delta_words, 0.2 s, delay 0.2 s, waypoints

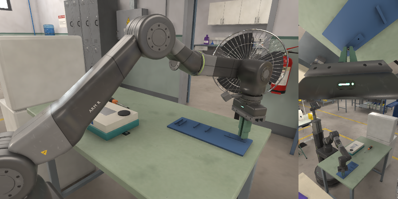R 338 338 592, 0 100 0, -18 0 98, 8. Base. Camera 371, 0 33 94, 100 -1 0

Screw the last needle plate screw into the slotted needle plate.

R left 63 up 43 away 18 ccw 7 close 7 B499500500
